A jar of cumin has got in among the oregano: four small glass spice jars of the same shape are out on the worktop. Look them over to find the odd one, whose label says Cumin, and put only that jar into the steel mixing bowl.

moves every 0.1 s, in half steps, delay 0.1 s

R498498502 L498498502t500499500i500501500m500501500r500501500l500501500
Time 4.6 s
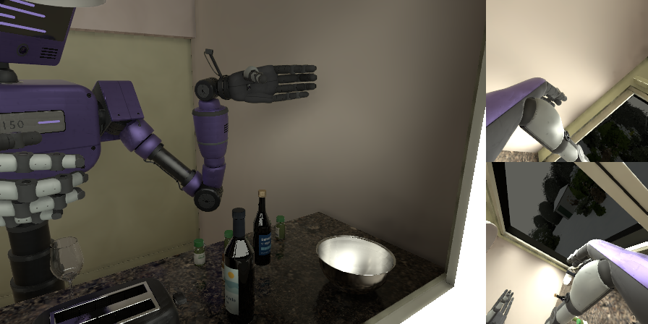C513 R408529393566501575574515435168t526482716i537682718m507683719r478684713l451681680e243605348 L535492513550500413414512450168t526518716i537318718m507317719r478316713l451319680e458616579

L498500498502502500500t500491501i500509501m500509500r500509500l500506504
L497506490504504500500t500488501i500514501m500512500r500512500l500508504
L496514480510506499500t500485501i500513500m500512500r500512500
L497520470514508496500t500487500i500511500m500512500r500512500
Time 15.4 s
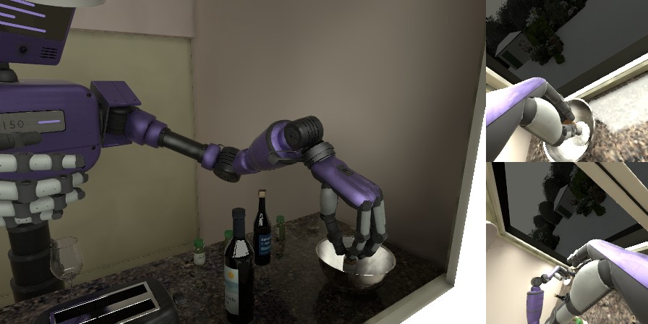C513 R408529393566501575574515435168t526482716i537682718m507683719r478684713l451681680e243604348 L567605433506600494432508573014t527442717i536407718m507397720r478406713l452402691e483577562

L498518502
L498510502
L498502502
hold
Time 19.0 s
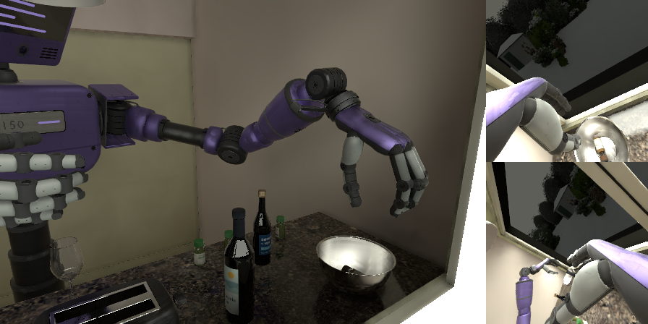C513 R408529393566501575574515435168t526482716i537682718m507683719r478684713l451681680e243605348 L580570431506600494432508573076t526469718i537367719m507367719r478366713l452363691e488554548

hold
hold
hold
hold
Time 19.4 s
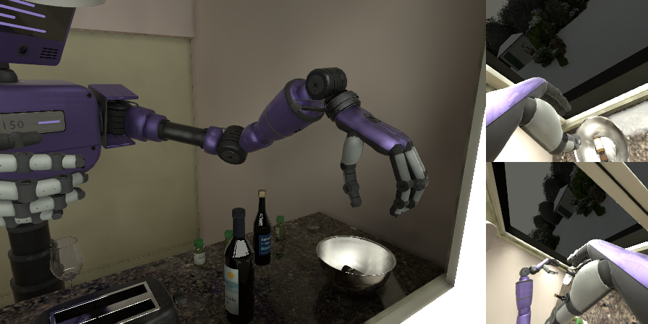C513 R408529393566501575574515435168t526482716i537682718m507683719r478684713l451681680e243605348 L580570431506600494432508573076t526469718i537367719m507367719r478366713l452363691e488554548

hold
hold
hold
hold
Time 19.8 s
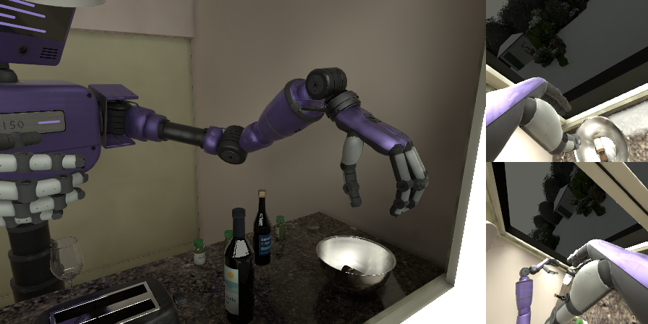C513 R408529393566501575574515435168t526482716i537682718m507683719r478684713l451681680e243605348 L580570431506600494432508573076t526469718i537367719m507367719r478366713l452363691e488554548

done
